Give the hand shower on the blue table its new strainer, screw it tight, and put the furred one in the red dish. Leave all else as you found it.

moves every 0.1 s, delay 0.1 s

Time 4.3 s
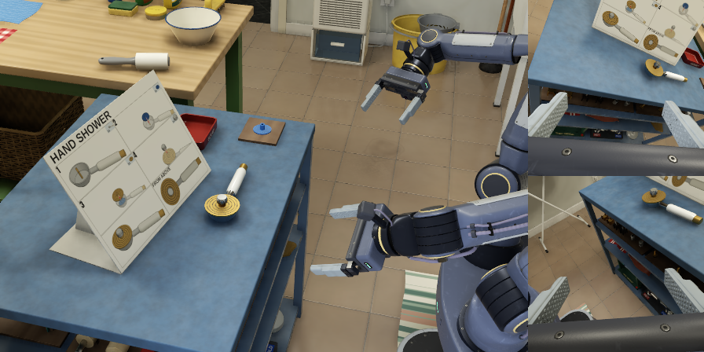C535 R575712612442551436432513572110e672665607 L530703484428552547532464588110e648664474

hold
R500497500 L501497500
R500490500e500491500 L501491500e500491500
R501482500e500482500 L500483500e500482500
R501477500e501478500 L500476500e500478500
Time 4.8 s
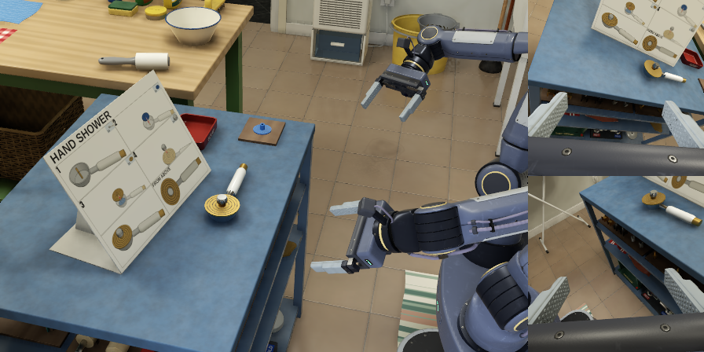C535 R574709612442551436432513572110e672664607 L530700484428552547532464588110e648663474

R501474500e501479499 L501473500e500479500
R501475499e501480499 L501475500e500480500
R500478499e500479500 L500478500e500479500
R500480500e500479500 L500480500e500479500
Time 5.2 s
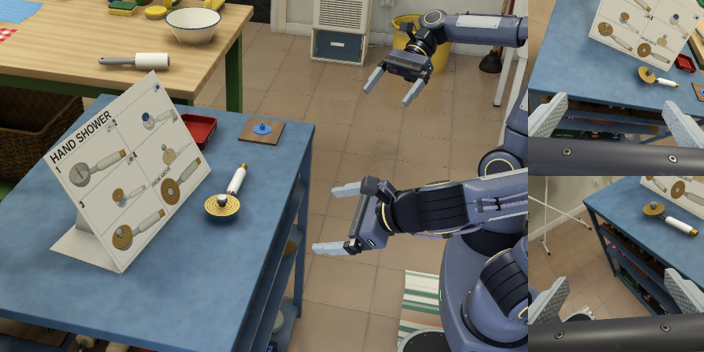C535 R575698612442551436432513572110e672654606 L530690484429552547532464588110e648654474

R500482500e499479500 L500482500e500479500
R501489500e499482501 L501489499e500482500
hold
hold
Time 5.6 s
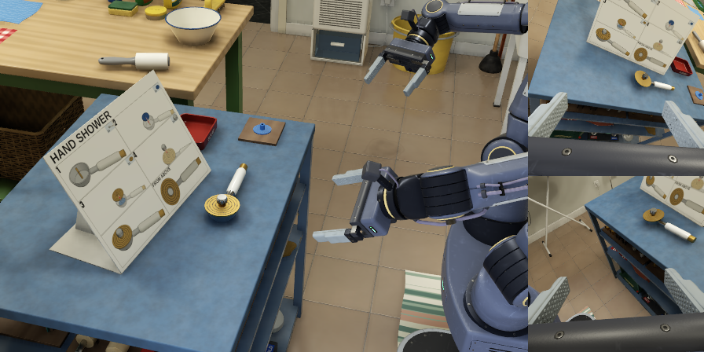C535 R575692612442551436432513572110e672646607 L530683484428552547532464588110e648645474

hold
hold
hold
B503500500
B513498499
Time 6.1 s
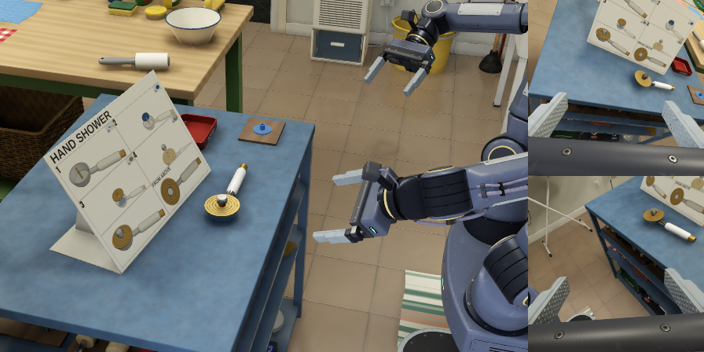C535 R575693612442551436432513572110e672645607 L530684484428552547532464588110e648645474

B527495498
B541493496
B550491496
L498500501 B555490495
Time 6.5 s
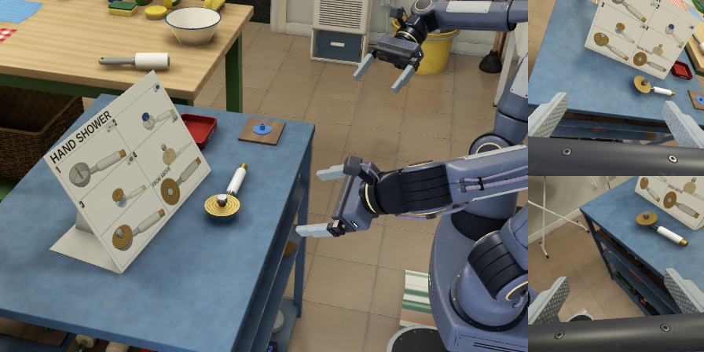C535 R565692617442551437432512573110e662645611 L521683488429552547532464588110e637645478

B556490495
B554491495
B545492497
B533494498
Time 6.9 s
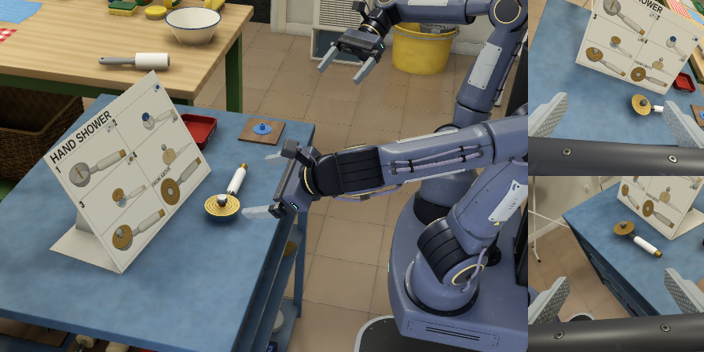C535 R544693627441551437433513573110e641645620 L497684500430552548533464587110e615645487

B518497498
hold
hold
hold
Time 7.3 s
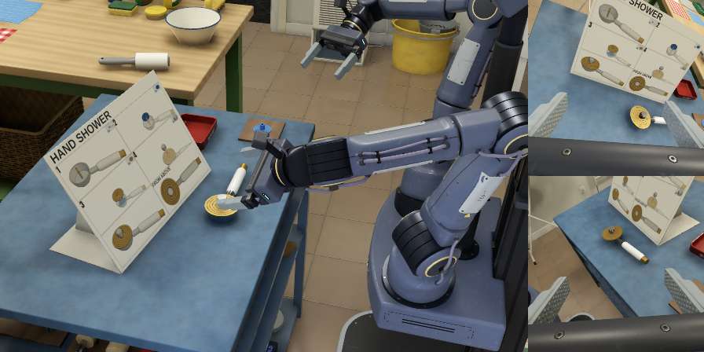C535 R536693632441551438434513574110e633645623 L488684505430552549534464587110e606645491

hold
hold
hold
hold
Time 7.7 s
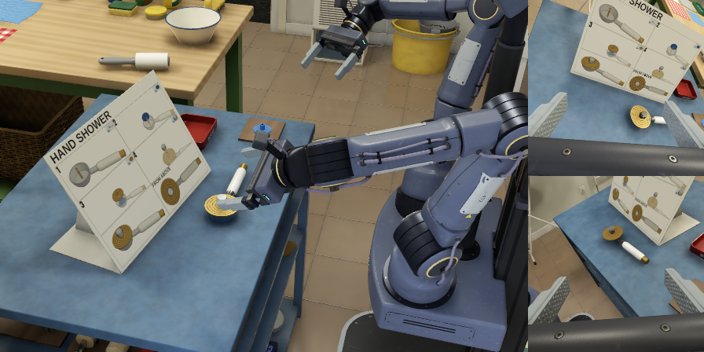C535 R536693631441551438434513574110e633645624 L488684504430552549534464587110e605645491

R491507498503497499460 L499503504491508505460
R481515495505494497460 L497507509481518510460
R471524492507491495460 L495511513472526514460
R466527490509489495500 L495512514468531517500
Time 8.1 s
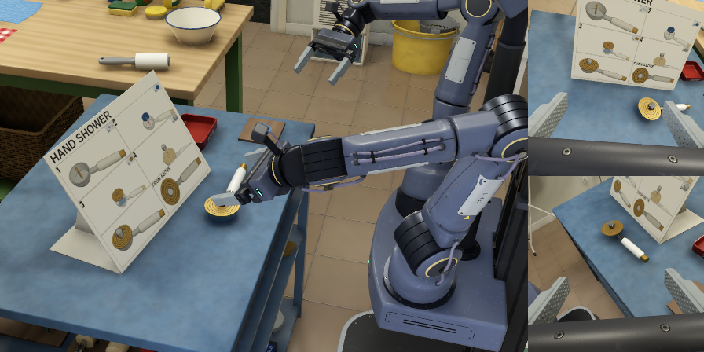C535 R530697630446556437430511570110e628645627 L487686507433555551552485584101e604645489

R464529487510488496460 L495513516468534518460
R464529485510488497461 L495513516468535519462
R465527482510488497500 L495513516469536519500
R465526480510488497500 L496513517470538519500
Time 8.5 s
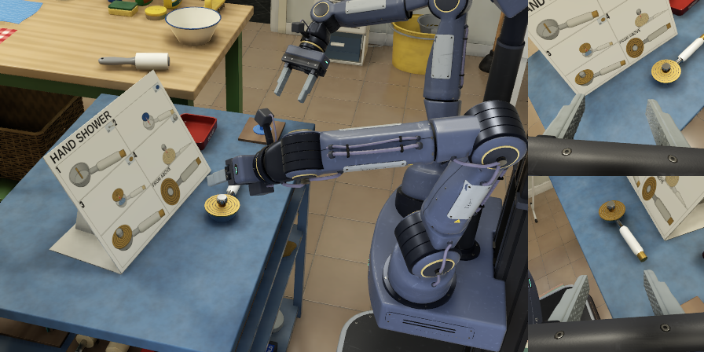C535 R515710624462568438419507558055e611647638 L485691514444564553582537543070e596645484

R466526478509488498500 L496513517471539519500
R468526478509488499500 L497513516473539519500
R471527477509488499500 L497512516474540519500
R472528475508489499500 L497511517475540519500
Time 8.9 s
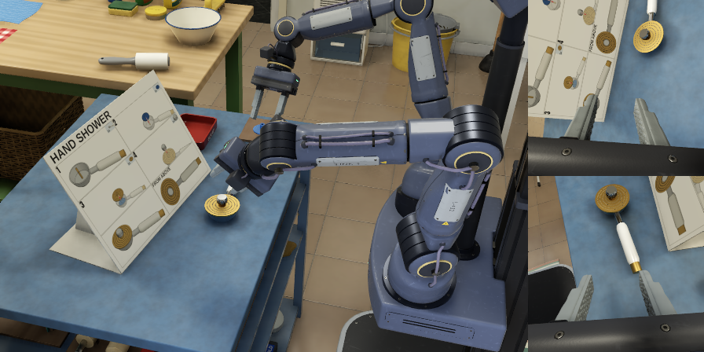C535 R500722615475578442409503542052e591651642 L482698521456573553573563473042e587645481

R473530474507489499500 L497511517476542519500
R477530476506490499500 L498511517477543518500
R482525480505492500500 L498512517479543518500
R488518485504494501500 L498512517480543518500
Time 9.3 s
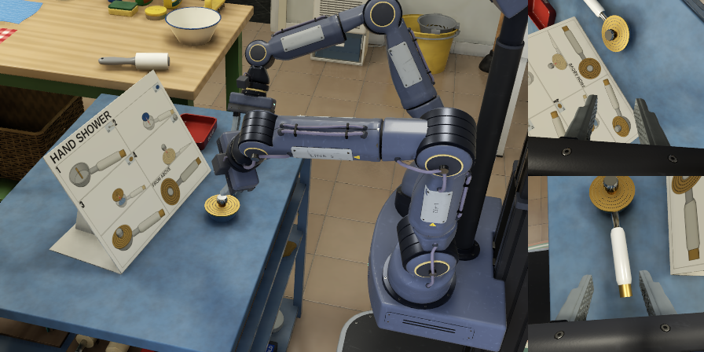C535 R489735604486584447404501527052e572658640 L481703528468581549519557420042e577646480

R495509492 L499511518481544517500
L499511518481545516500
R501500500500500500500 L498511518482546516500
L499511517484546515500
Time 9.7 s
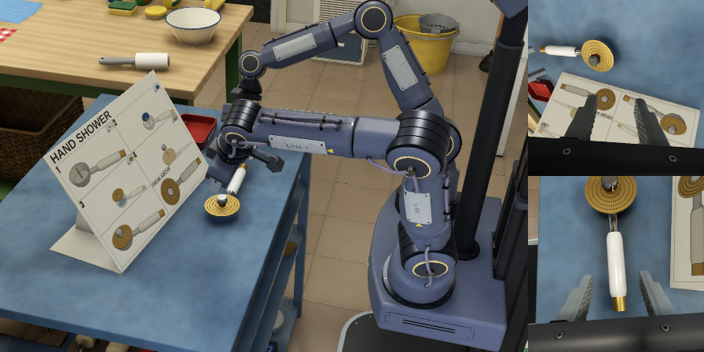C535 R486738601488585449403500523052e567660639 L479708536478588543451528418042e566648481

L499512517484547514500
L499512518485547513500
L499513518486548512500e470511505
L499513518487548511500
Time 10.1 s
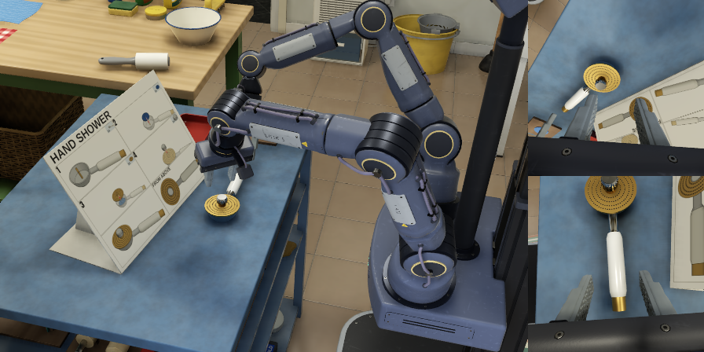C535 R486738601488585449403500523052e567661638 L478714544488593534405499469042e555651484

R501499500 L499513517488548510500
L500514518488550510500
L500515517489549509500
L501516517490549507500
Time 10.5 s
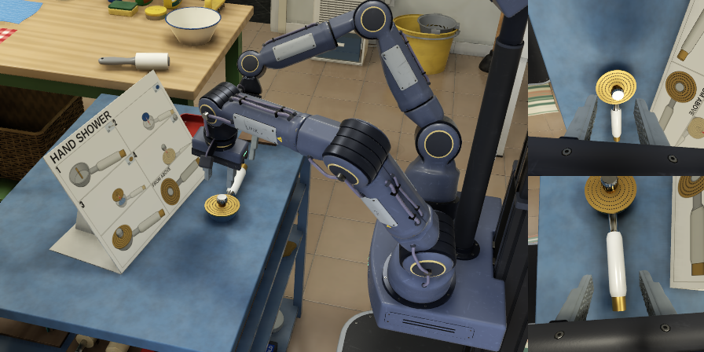C535 R486738601488585449403500523052e567660638 L478720551495597522410485541042e542656487

L501517519490551506500
L500517518490551505500
L500517518491549504500
L500518517492548503500
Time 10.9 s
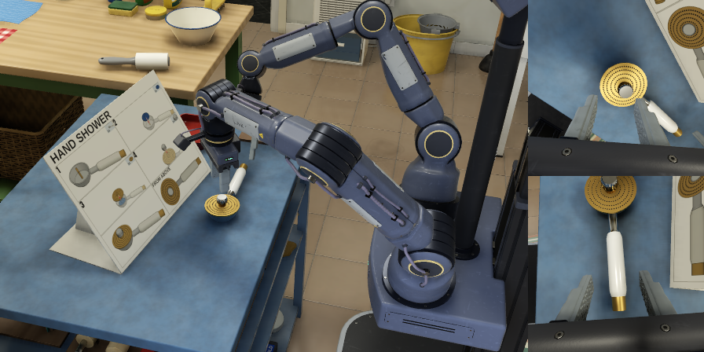C535 R486738601488585449403500523052e567660639 L477727559499600510465491593042e532662494

L501515515493541502500
L501511511495531501500
R501499500 L501505505497516500500
hold
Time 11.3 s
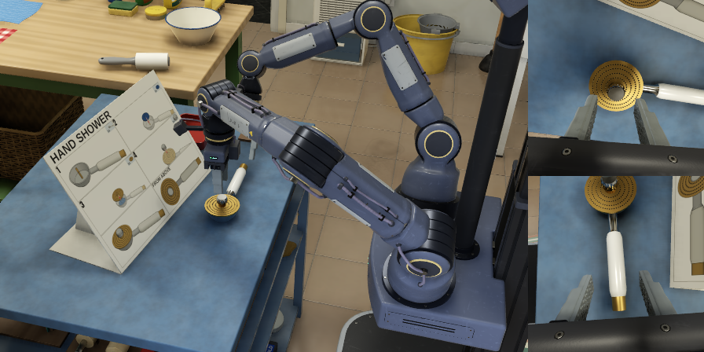C535 R486738601488585449403500523052e567660638 L477734565500600500518500598042e524668501

L501500500
hold
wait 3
L502498499
hold
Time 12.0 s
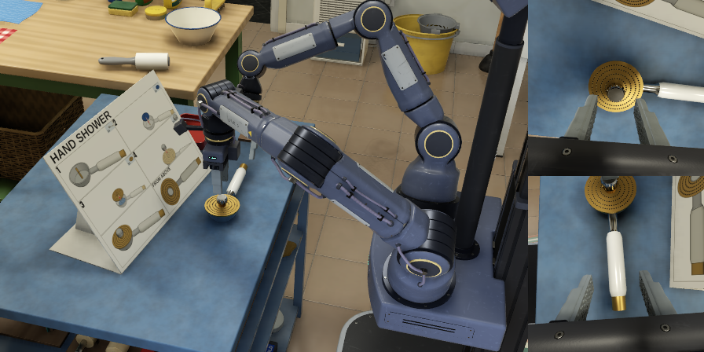C535 R486738601488585449403500523052e567660639 L477734565500600500519500598042e524669502

hold
R501499500
hold
R501505500 L501501500500503500500
R501518499 L501503500500507500500
R501526499 L501505500500511500500
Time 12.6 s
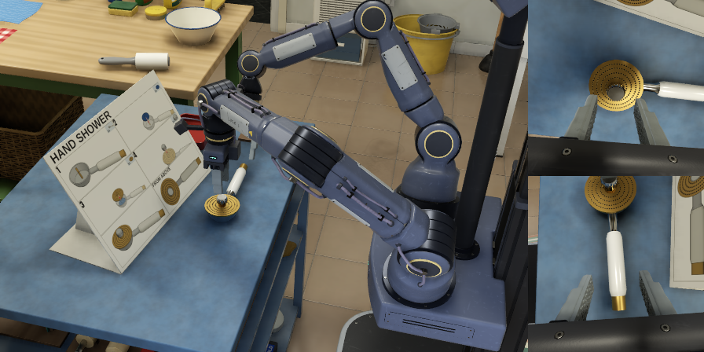C535 R486739601488585449403500523052e566660639 L477734565500600500521500598042e524668502

R501525500 L501506500500515500500
R502520500500501500500 L501507500500517500500
R501517500 L501507499500518500500
R501511500 L501508499500517500500
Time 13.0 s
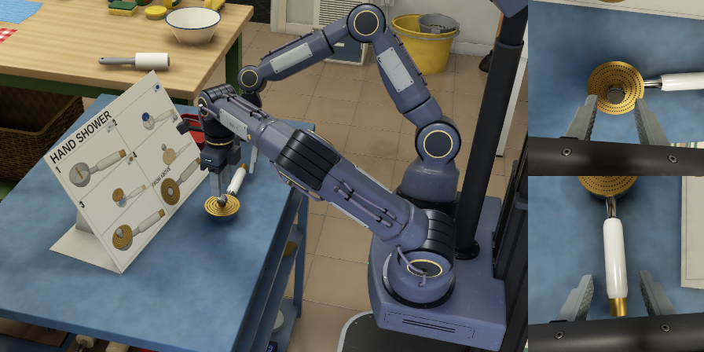C535 R486750601488585449403500523052e563664640 L477737565500600500541500591042e522670501

R501505500 L501510500501515500500
L501512500501510501500
L501513499500505501500e494508498
L501511499
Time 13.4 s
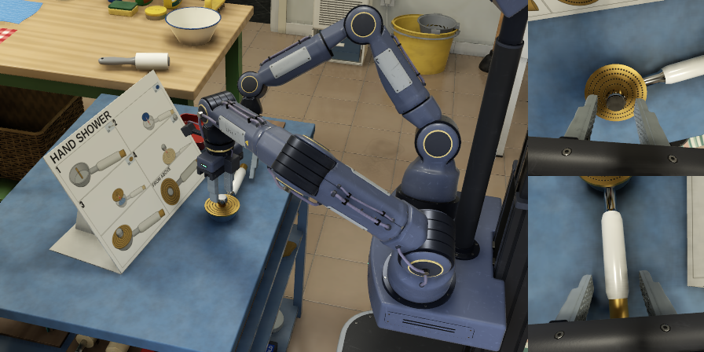C535 R486753601488585449403500524052e562665640 L477741565500600500559500581042e521672500

hold
L501501500
hold
hold
R501499500500500500460 L501499500500500500460
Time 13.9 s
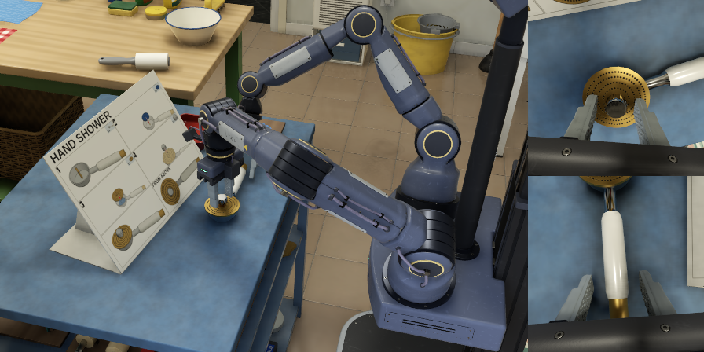C535 R487753601488585449403500524052e562665640 L477744565500600500560500580042e520674499

R501499500500500500460 L501499500500500500460
R501499499500500500460 L501499500500500500460
hold
R501500500500500500460
R501500500500500500465 L501499499500500500474
R501500500
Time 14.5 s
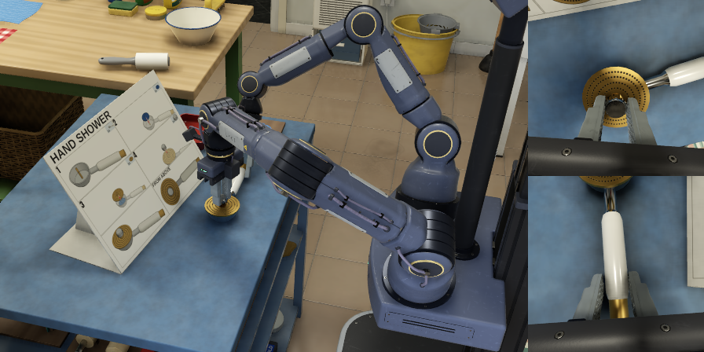C535 R486753601488585449403500524025e562665640 L478744565500600500560500580023e520674500

hold
L501499500500488500500
L501499500500467500500
L501499500500451500500
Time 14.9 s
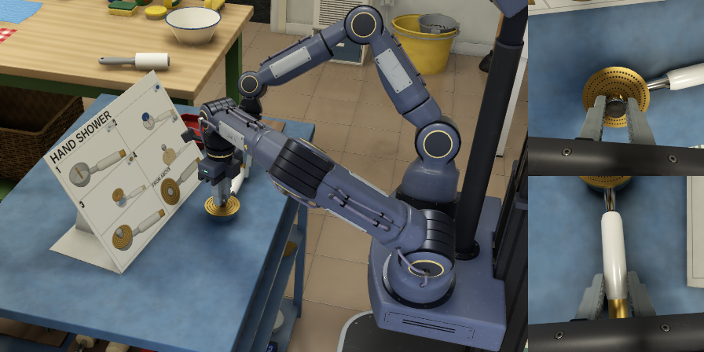C535 R486753601488585449403500524025e562665640 L478744565500600500550500587023e520673500

L501499500500446500500
L501499500500445500500
L501499500500446500500
L501499500500445500500
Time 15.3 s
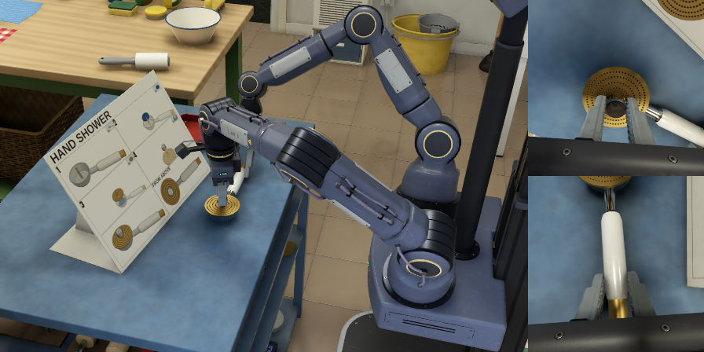C535 R486753601488585449403500524025e562665640 L478744565500600500473500596023e523669503

L501499500500445500500
L501499500500446500500
L501499500500445500500
L501499501500446500500e505496507
